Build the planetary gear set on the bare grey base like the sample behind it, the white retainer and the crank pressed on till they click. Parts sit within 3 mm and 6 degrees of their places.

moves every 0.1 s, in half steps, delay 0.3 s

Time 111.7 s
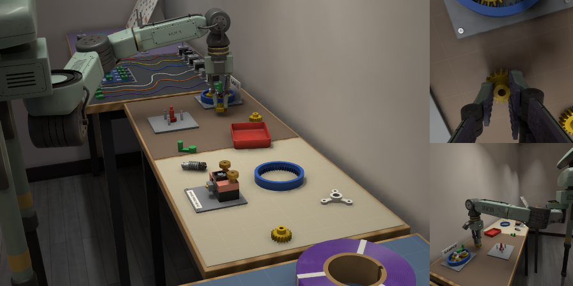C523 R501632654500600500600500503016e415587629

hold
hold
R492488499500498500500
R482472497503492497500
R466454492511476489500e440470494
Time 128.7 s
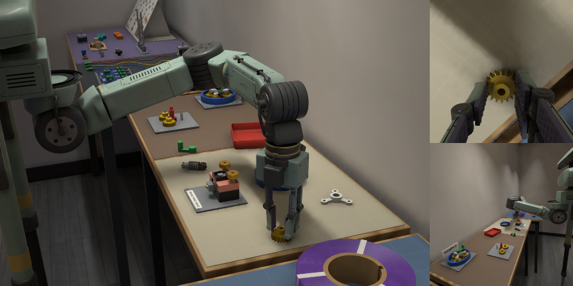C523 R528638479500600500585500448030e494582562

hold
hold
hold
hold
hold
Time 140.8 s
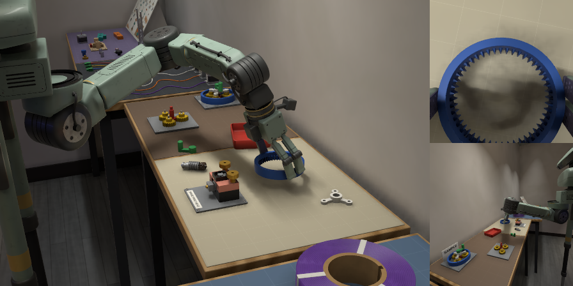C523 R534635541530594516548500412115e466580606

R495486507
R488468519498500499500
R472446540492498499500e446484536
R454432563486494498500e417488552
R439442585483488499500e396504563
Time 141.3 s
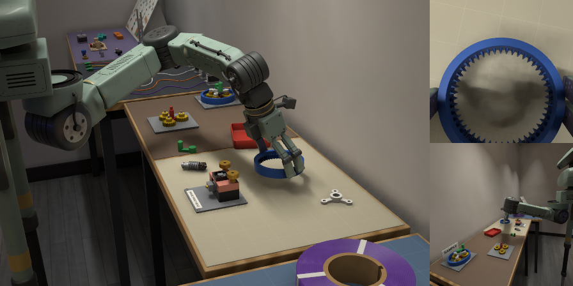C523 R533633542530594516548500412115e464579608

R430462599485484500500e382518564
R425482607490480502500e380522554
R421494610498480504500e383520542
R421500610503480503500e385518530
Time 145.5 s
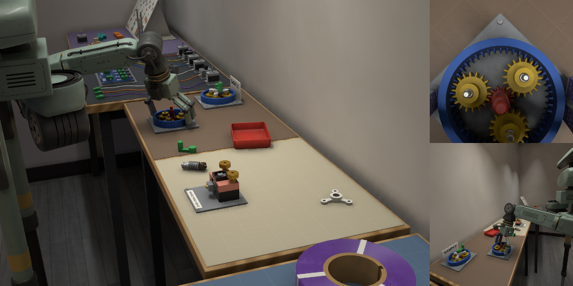C523 R464640639516594530588500452120e366599619

R550422437494502500460
R566448419490504498460e571456521
R576474406489508495460e578470522
R578492401490508494460e580480521
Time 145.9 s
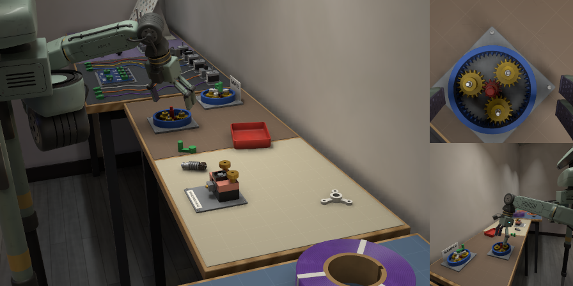C523 R469623633517594528587499451104e374589622

R579500399492508492465e584484518
R580500397492506492500e592484514
R581500399492506494500e596482510
R578500401492508494500e599480502
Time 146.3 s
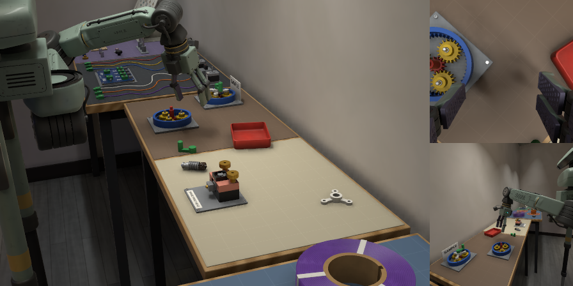C523 R485618613521596521584493447067e391583626

R578502401492508494500e599482496
R581500399492508492500e604486489
R582500398492508492500e607488482
R578500401492506494500e604486474
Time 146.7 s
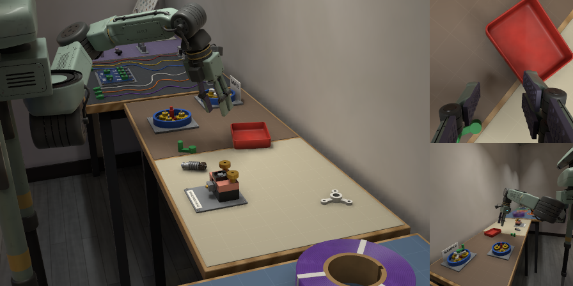C523 R502618591526596514581487443046e413578626

R579500399492506494500e603486467
R582500398493508495500e606490460
R581500399493508495500e602494454
R581500399494506493500e598496448
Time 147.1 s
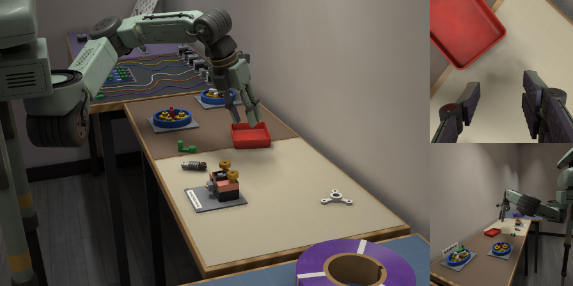C523 R520618569530595508578481440046e437574621

R581500399494506493500e594500442
R580500401495508502500e597500428
R580502401496508516500e606502408
R578508402499506528500e611506384
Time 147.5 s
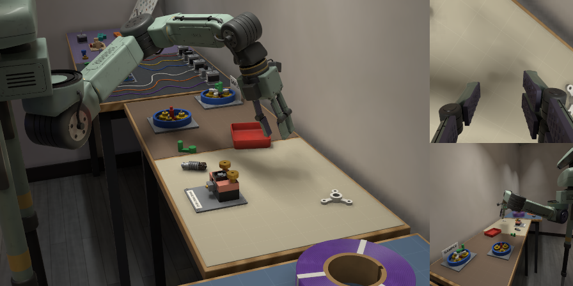C523 R537618546533594502574476437046e459573609

R573518409500504537500e608516365
R561528421501502535500e590524368
R544536441502502527500
R528536464502502516500
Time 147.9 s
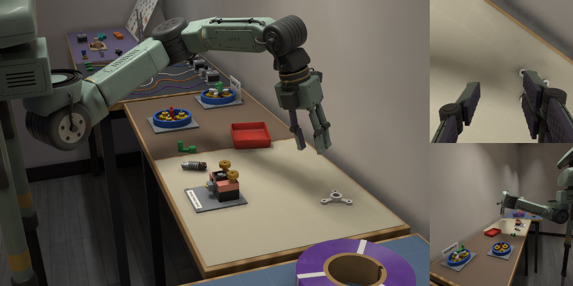C523 R554619525518598499574486434046e482575584

R516532483
R508520497
hold
R502500501500500500500
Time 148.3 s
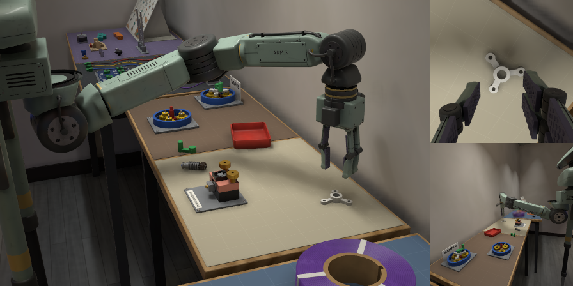C523 R562626513499600500574500433046e492580568

hold
hold
R495516502500496500492
R492532503500492500500
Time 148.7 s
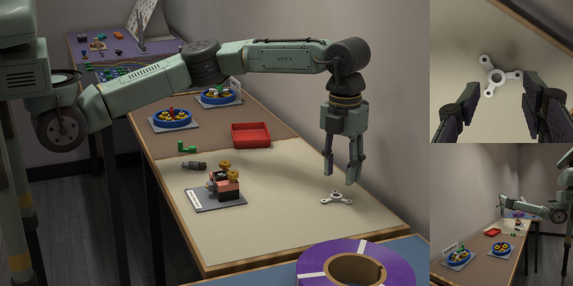C523 R563628513500600500574500433046e492581567

R492544503500490500500e497514518
R493548501500490500500e498514514
R496538500
R500526500500498500500
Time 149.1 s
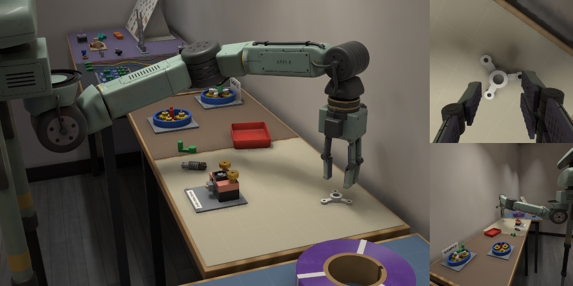C523 R562632513500600500577500436038e492583570

R500512500
hold
hold
R500500500500500500475
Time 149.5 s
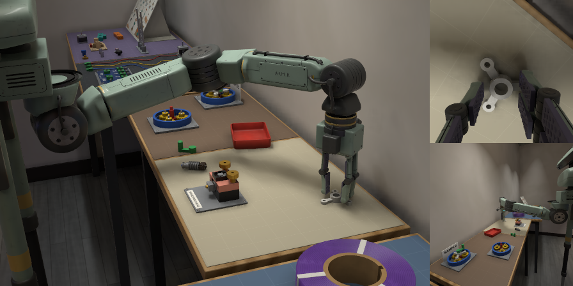C523 R561639514500600500579500439038e492585571

hold
hold
hold
hold
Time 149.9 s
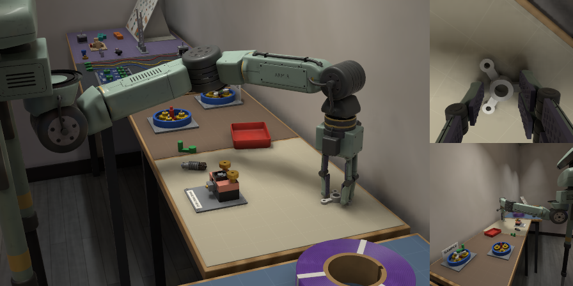C523 R561639513500600500579500439035e492585571

hold
hold
hold
R500498500
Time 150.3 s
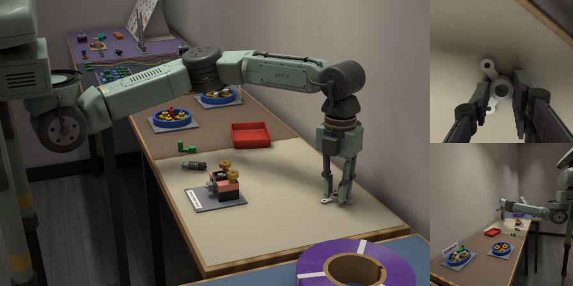C523 R561639513500600500579500439024e492585571

R500486500
R500472500
R500464500
R500466500
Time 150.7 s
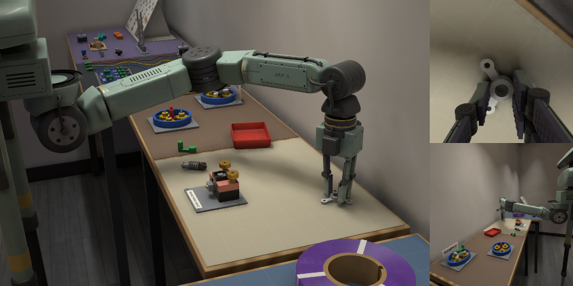C523 R561638514500600500579500439024e492585571

R500480500
R500494500
hold
hold
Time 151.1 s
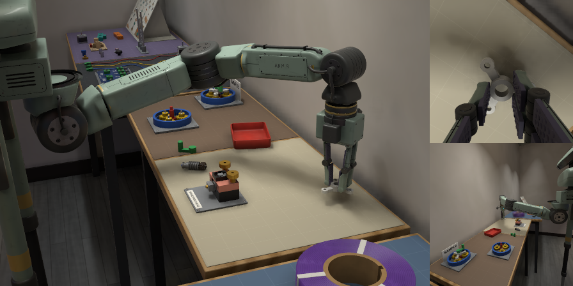C523 R561632514500600500579500439024e492583570

R494486508
R488470519500498496500e483476525
R473448539497496481500e459460567
R458432558494492467500e428454609
R441440579495486461500e410482633
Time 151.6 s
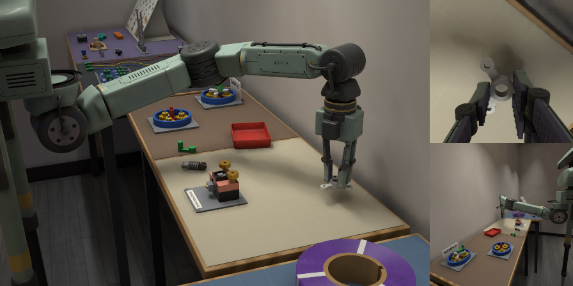C523 R560629515501600500580499439024e490580572

R431458593495480461500e397504632
R425478601496476472500e393508616
R420492603498476490500e399504590
R419500605500476500500e403500572
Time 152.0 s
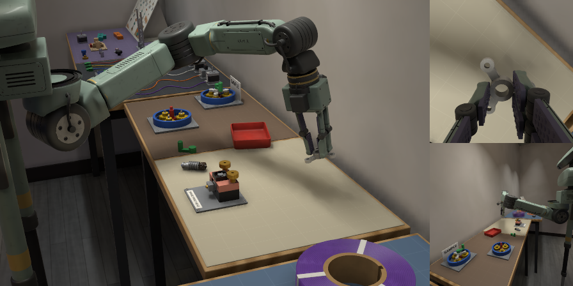C523 R548617531529596498581474448024e472575599

R423502602500474504500e405502560
R419502605500474506500e401508554
R419502605500474506500e398508546
R419502605502474505500e395508538
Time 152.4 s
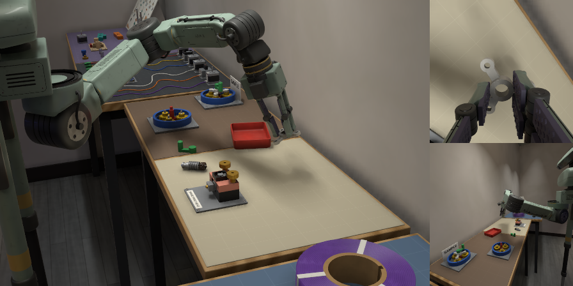C523 R531616553534594503588470464024e450576616

R420500603502474505500e395512532
R419500605502474505500e390508524
R422500604502474505500e386496513
R420500603502474505500e387500505
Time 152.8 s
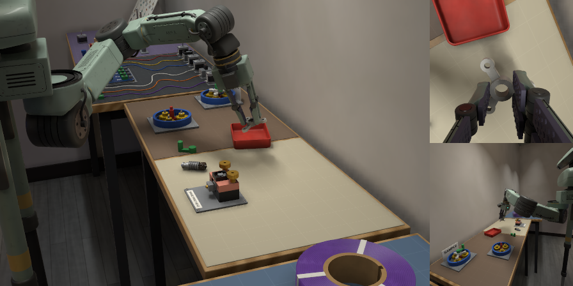C523 R514616576530595510594472481024e426579625

R420500603503476503500e392510500
R419502605503474503500e396518495
R422500604502474505500e407514489
R420500603495474511500e423514487
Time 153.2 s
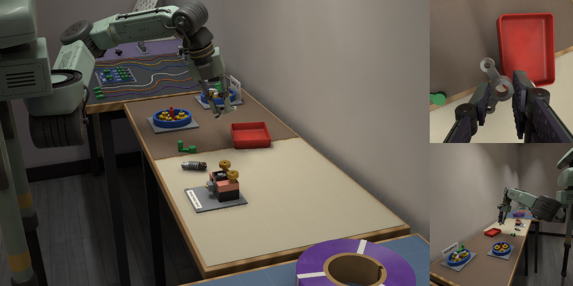C523 R496616598525595516597474499024e401580627

R421502601486476518500e441506486
R422506599479480524500e455490483
R427510593475484524500e464468478
R441520573480488518500e476474484
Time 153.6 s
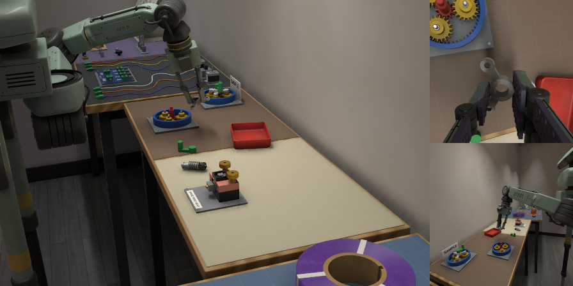C523 R479616620515598516597482518024e384583624

R456528553486494512500
R474528530493498506500
R487522516
R496512505
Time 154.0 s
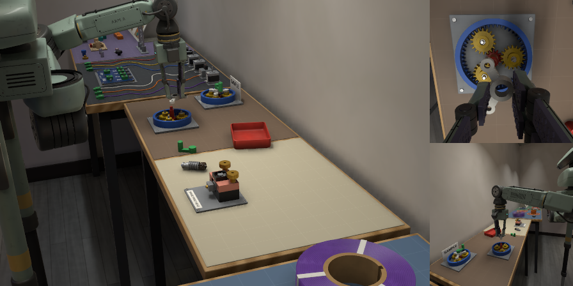C523 R466620636501600501596499528024e378580621

hold
hold
R502514501
R502526501
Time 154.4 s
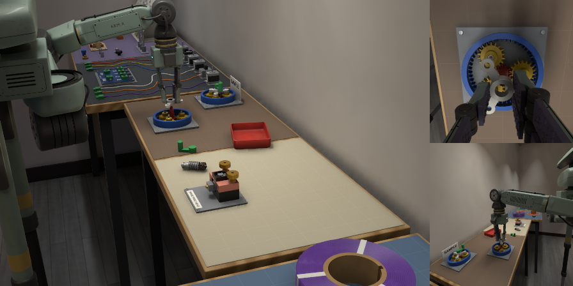C523 R464623639500600500596500528024e377582621

R501532498
R501528498e497508501
R500522500
R500520500
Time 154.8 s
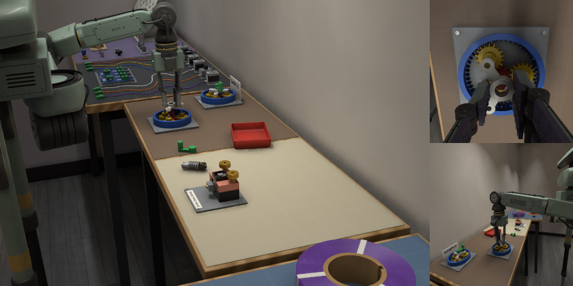C523 R464628638500600500596500528024e377585622

hold
hold
hold
R500508500
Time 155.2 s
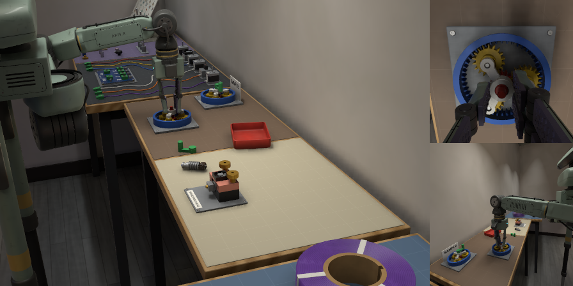C523 R464631638500600500596500528024e376586622

R500512500
R500518500
R500522500
R500528500
R500530500
hold
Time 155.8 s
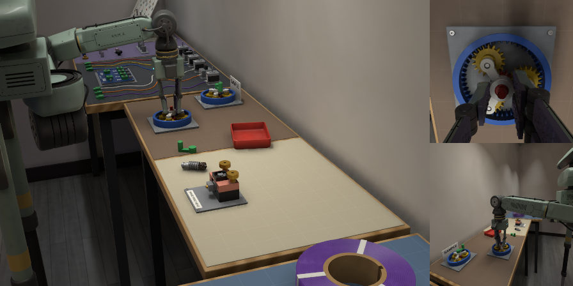C523 R464632638501600501596499528024e376586622

hold
R500522500
R500514500
R500506500
R500500500497500501500
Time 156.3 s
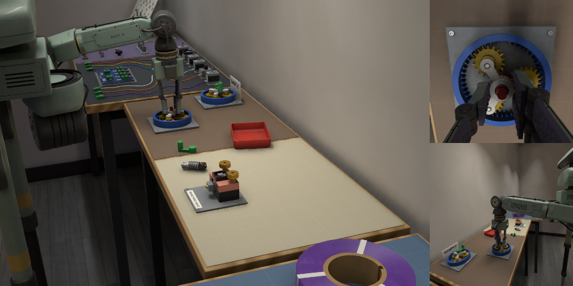C523 R464632639501600501596499528024e376587622

R500498500e503492499
hold
hold
hold
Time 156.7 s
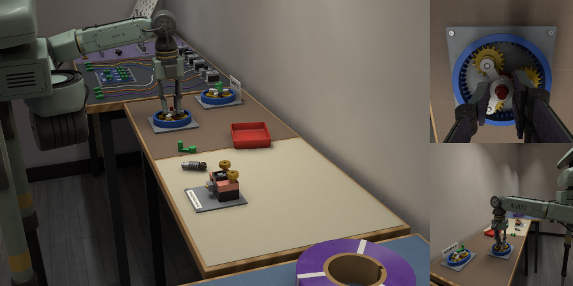C523 R464632639501600500596499528024e376586622

R500498500499500502510
R500498500499500502507
hold
hold
R500492500
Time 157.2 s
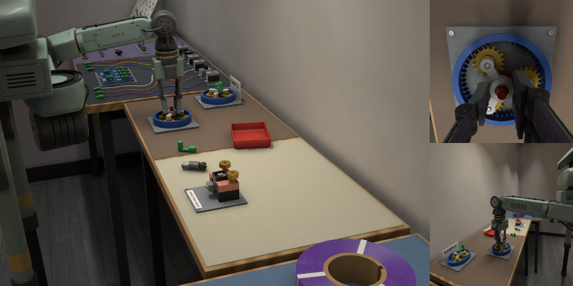C523 R464632639500600500596500528027e376586622

R500478500
R505458489503494497511
R512438472509484493500e496460488
R517442449514470488500e488454482
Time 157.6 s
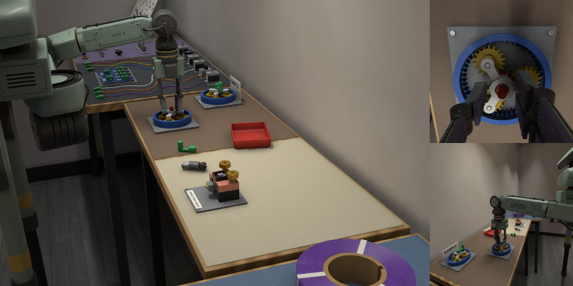C523 R464630639500600500596500528031e377585622

R525466424518456482500e483458478
R530488407516446478500e487462479
R534496399507444477500e498470488
R534500397495442481500e527490507
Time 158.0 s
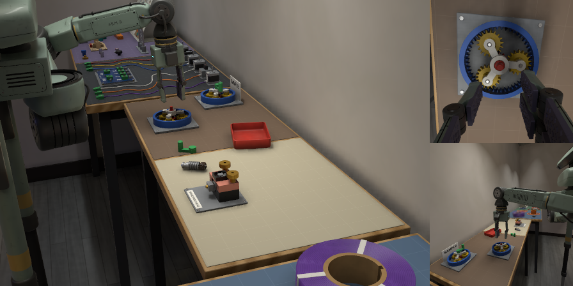C523 R467619630506599508590491544042e374576618

R534502399482442492500e553490518
R532504403472446504500e573490522
R529504406473448513500e584490522
R524508417477456514500e582502521
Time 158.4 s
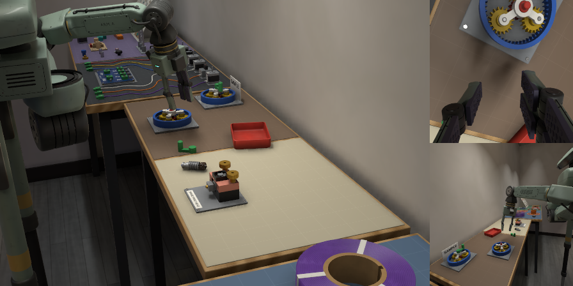C523 R474618609515598516562478576042e380571618

R521516433485468511500e570514520
R516522452490480509500e552514515
R508522475496490505500e527510507
R501516492e507506503
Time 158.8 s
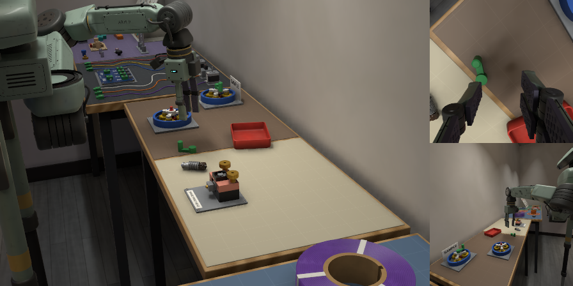C523 R480619590503600503532496595042e396571623

hold
hold
hold
R500514500500500500489
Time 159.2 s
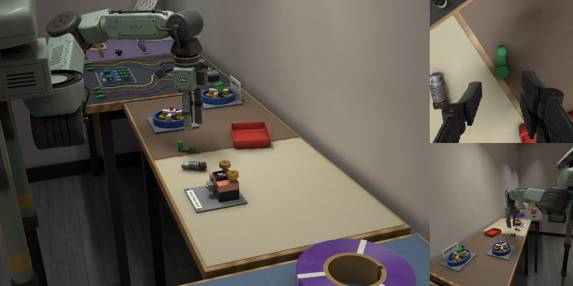C523 R481623585500600500525500597042e400572624

R500528500500498500500
R501548503500496500500
R501560503500494500500
R500558500e500518506
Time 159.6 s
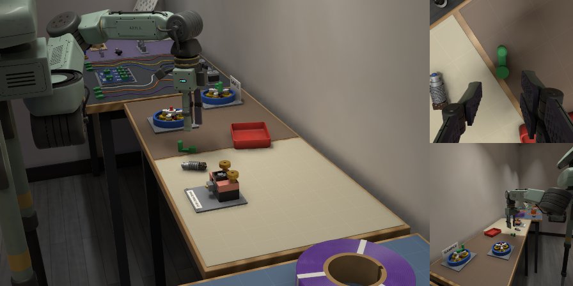C523 R481625585500600500525500597038e400573624

R500546500
R500530500
R500520500
R500510500
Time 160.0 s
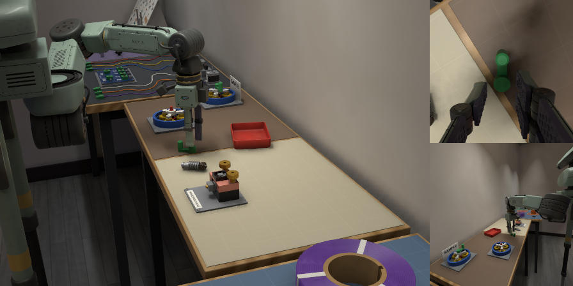C523 R481637585500600500522500598031e400578626

hold
hold
R500498500500500500477
hold
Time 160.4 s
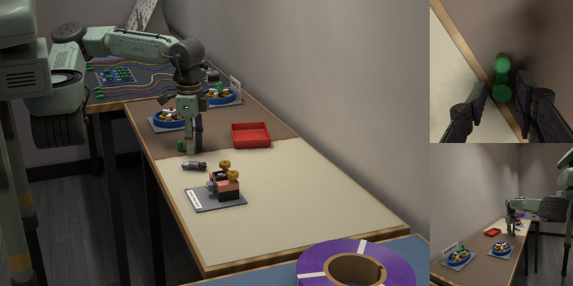C523 R481641585500600500522500598031e401579626

R500500500
hold
hold
hold
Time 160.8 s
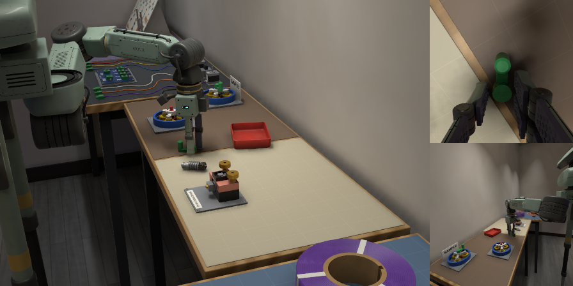C523 R481641585500600500522500598020e401579626

hold
hold
R500498500
R500486500
